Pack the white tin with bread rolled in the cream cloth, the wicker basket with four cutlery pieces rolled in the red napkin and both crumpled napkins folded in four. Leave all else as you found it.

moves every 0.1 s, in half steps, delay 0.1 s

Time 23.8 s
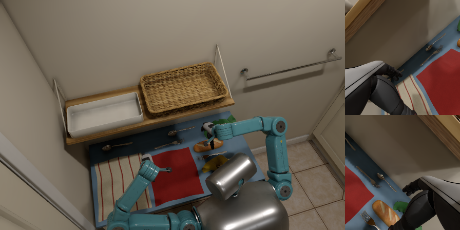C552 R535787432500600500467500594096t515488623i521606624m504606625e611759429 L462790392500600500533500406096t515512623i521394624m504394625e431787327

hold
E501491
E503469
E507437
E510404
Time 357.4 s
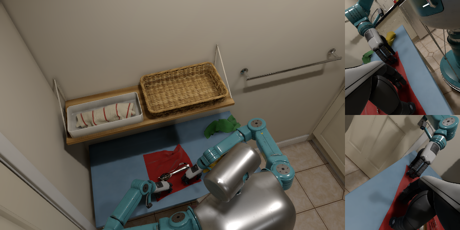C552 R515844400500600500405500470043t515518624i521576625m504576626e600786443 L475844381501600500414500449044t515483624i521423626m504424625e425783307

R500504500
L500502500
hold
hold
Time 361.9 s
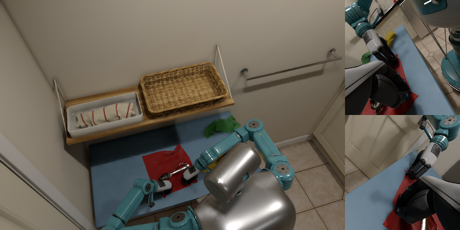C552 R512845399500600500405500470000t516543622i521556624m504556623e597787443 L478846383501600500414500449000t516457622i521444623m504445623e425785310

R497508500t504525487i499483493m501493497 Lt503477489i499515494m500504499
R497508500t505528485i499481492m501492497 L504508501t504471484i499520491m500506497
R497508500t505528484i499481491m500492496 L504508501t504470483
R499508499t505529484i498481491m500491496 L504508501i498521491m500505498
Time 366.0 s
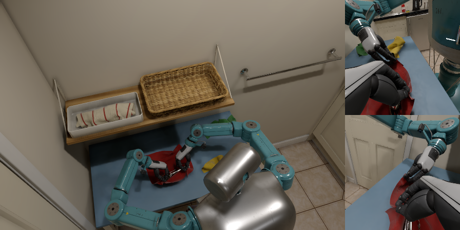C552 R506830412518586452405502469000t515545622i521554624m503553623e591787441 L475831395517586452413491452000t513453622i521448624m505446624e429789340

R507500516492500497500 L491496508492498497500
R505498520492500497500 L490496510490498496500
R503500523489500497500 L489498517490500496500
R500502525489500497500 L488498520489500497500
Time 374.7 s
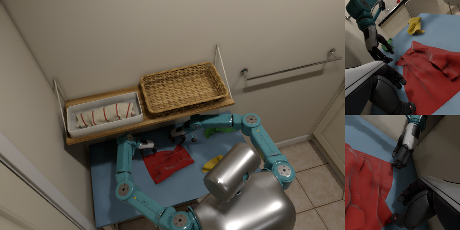C552 R495832456502600498403503522030t515525624i521568625m504572625e589775443 L454834438501600499409500458044t515483624i521423625m504424625e440787362

R497506508503524497500t500503500i500498500m500498500 L501508504503504500500
R496508507501524499500t500499500i500501500 L500510506501504501500
R496508507501522499500m500498501 L499512504
R496508507501520499500i500500499m500501500 L500510503500502500500
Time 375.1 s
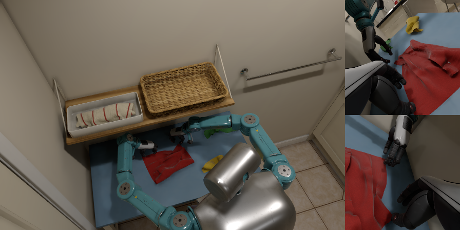C552 R495834458503600498408504539028t515526624i521568625m504570625e587774443 L454836439500600500408500461044t515483624i521423625m504424625e441788363

R497510506500520500500t500503499i500497499m500499499 L499510501500502500500
R499512504500518500500t500499500i500500501m500499499 L500510503
R499512504500516500500t500503500i500498500m500497500 L500510503500502500500
R497510503500514497500t500499501i500501500m500501501 L500508500
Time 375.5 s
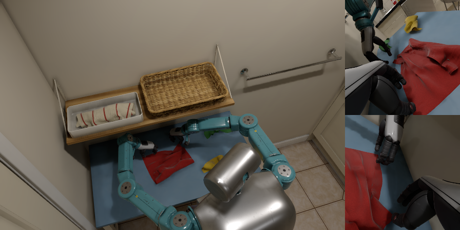C552 R494836459503600498414504551026t515526624i521567625m504568625e585775442 L454839439500600500408500462044t515483624i521423625m504424625e442788364

R499512501500512497500t500506499i500496499m500499500 L500508500500502500500
R499512501500510500500t500499500i500501500m500499500 L500508500
R499512504500510500500m500499500 L501508501
R499510504500510500500t500497501 L500506503
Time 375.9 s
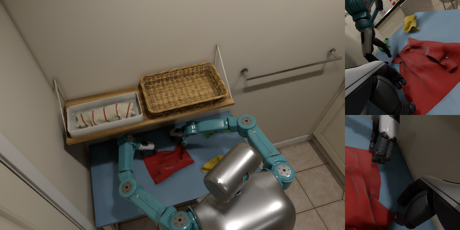C552 R494838459504600497418505558024t515528624i521566625m504567625e584776441 L454840439500600500407500463044t515483624i521423625m504424625e442789365

R499510501500508500500e493498499 L499508501
R500512500499506499500 L500508500
R499512501499506499500 L500508500
R500512500 L500508500500502500500
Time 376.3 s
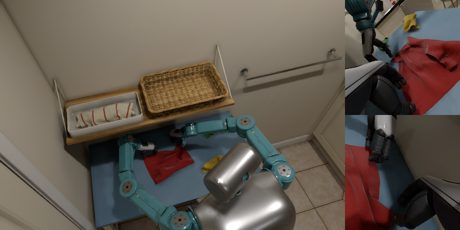C552 R493841460505600496422506562026t515526624i521567625m504568625e582776441 L453842439500600500407500463044t515483624i521423625m504424625e443790365

R501512501 L500508500
R501510501 L500508500
R500508500 L500508500
R499508499 L500506500
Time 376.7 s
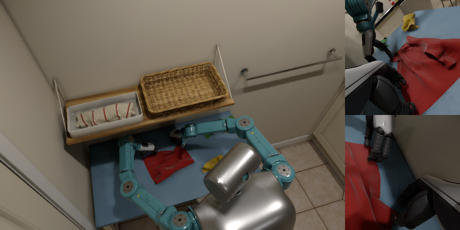C552 R494843460505600496422506562026t515526624i521567625m504568625e582778441 L454844439500600500407500464044t515483624i521423625m504424625e444790365

R500506500 L500506500
R500506500
R500504500 L500504500
hold
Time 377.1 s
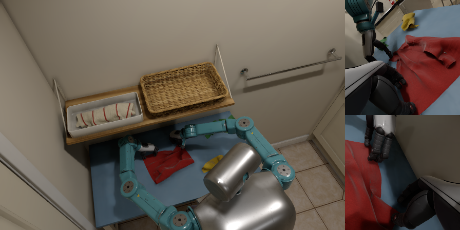C552 R494844460505600496422506562026t515526624i521567625m504568625e582778440 L454844439500600500407500463044t515483624i521423625m504424625e444791366

L500502500
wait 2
R500502500 L500502500
R500504500 L500504500
R500506500 L500508500
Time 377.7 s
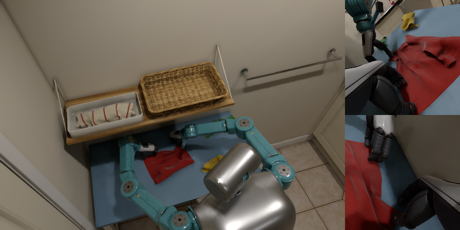C552 R494844460505600497422506562026t515526624i521567625m504568625e582779440 L454845439500600500407500463044t515483624i521423625m504424625e444791366

R500506500 L500510500
R500508500
R500510500
Ri500501501
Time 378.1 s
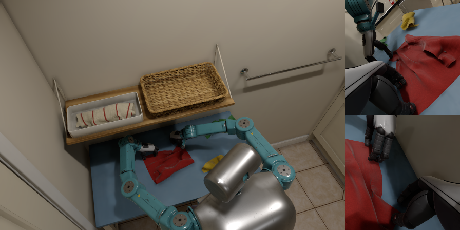C552 R494845460504600497422505562025t515526624i521566625m504567625e582779440 L454845439500600500407500463044t515483624i521424625m504424625e444791366

L499512499t501499500
Ri500502501 L499510499
hold
Ri500503501
hold
Lt501499501
Ri501504501 Lm500499501
hold
Lt501499500
Ri500504501
Ri500505501 L500512500
L500512500499500501500
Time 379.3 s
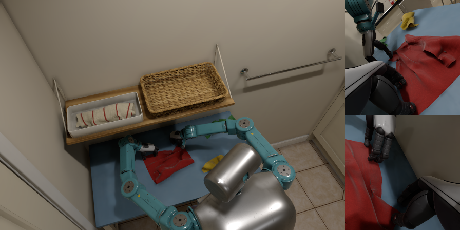C552 R494845460504600497422505562026t515526624i521566625m504567625e582779440 L454845439500600500407500463044t515483625i521424625m504424625e444791366

hold
L499510499t501498500m500498500
Rt500502500i500501501m500499500 Lt501497500i500501500m500501500
Rt500503500i500499500 L500512500t500496499i500502500
R501510499t501512497i500493498m500496499 Lt501482497i500511499m500506499
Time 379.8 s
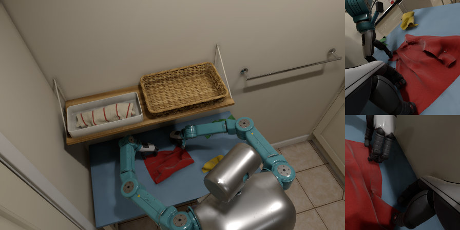C552 R493845460503600497422505562024t515528624i521566625m504567625e582779440 L454845439499600500407500464042t515482624i521424625m504425625e444791366

Rt502521494i500486496m500493498 L501512501t502469491i499520495m500510497
R503510497t503525490i499483494m500491497 L500510500t503465487i499525493m500513496
R504506499t502521490i499485494m500492497 L501508499t503476490i499518494m500512497
R504504499t502515494i499489496m500494499 L503506500t501492497i500508498m500507500
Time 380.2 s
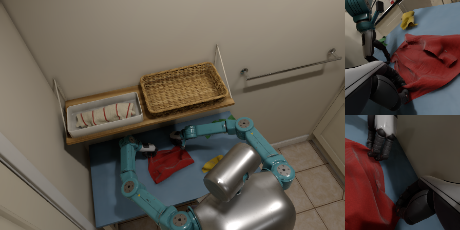C552 R494846459504600497422505562000t516546619i520556623m504557622e582779440 L454846440499600500407499463000t517455618i520441622m504439621e444791366

R504506499t502511496m500497500 L504508501t500495499i500507499m500502501
R501508499t502506498i500492497 L504510501t500500501i500504500m500500502
Rt501500501i500494499m500500501 Lt499503503i500502501m500499502
R501510499t501498502i500495500m500501501 L504512501t500503502i500500501
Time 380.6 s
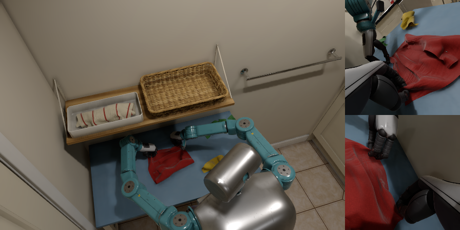C552 R494846459504600497422505562000t515548619i521555623m504555623e582779440 L455846440499600500407499463001t516458620i520443622m504441623e445791366

Rt502498502i500496500 L504512501t500504502
R503512497t501489505i501504502m500503502 Lt500506502i501496502m500497502
R503512497t501490504i501505502 L504512501t499509503i501494503m500496503
R499502501500500500500i501506502 L499502501500500500500t499509503i501493503
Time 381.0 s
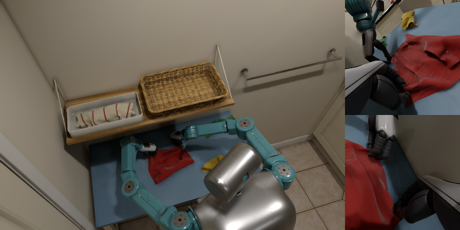C552 R494845459504600497422505562002t515539624i521555624m504558624e583779441 L456846440499600500407499463004t516461622i521444623m504441623e445791366

Rt500496501i501506502 Lt499509503i500492503m500496503
Rt500497501i500506502 Lt499507502i500493502m500496502
Rt500498500i500506501 Lt500506501
Ri500506501 Li500496501m500497501
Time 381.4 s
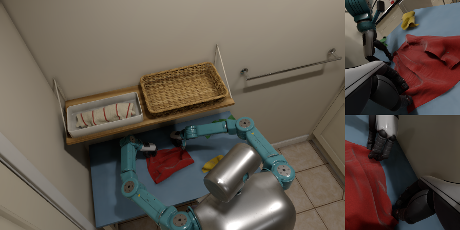C552 R494845459503600497422504562008t515535625i521557625m504558625e583779441 L455845440499600500407500463016t515470625i521438625m504438625e444791366

Rt500501500i500505501m500499500 Lt500501500i500498501m499499501
R501506501
R501508501t500502500i500502501 L503510500t501493498i500503499m500502499
Rt500503499i500499500 L504512501t501485496i500508497m500504498
R503510500t501507498i500496499m500498499 Lt502479493i500512495m501506497
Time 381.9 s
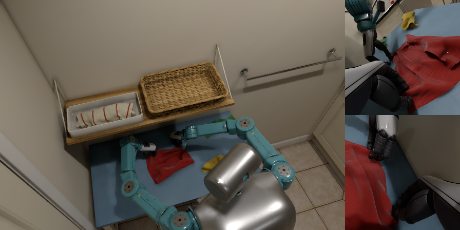C552 R494845459503600497422504562007t515536625i521558625m504558625e583779441 L456845440500600501407500464012t515467624i521440625m504440625e445791366

Rt501511497i500493498m500497499 L501510501t503474488i499516493m501508496
R504510499t501514495i499491497m500495498 L501508501t503474487i499516493m500508497
Rt502520491i499486494m500493497 L504508501t504474486i499517492m500507497
R504508499t504526486i499482491m501491496 L504510501t504473486i499518492m500506498
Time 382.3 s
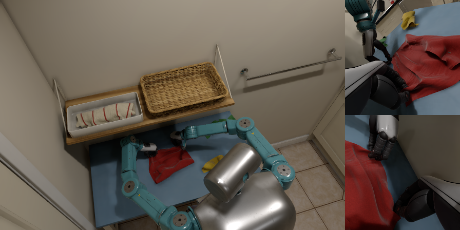C552 R494845459503600497422504562000t515545622i521554624m504554623e583779441 L456846441500600500407500463000t516458622i521444623m504446622e445792366

R504510499t504522488i499483492m501493497 L504510501t504472485i499519491m500506498
Rt505526484i499479489m501492496 L504512501i498520491
R506510503t501495503i503500501m499501502 L504512501t504472485i499521491m501506498
Rt501496503i502499501m499499502 L504512501t505471485
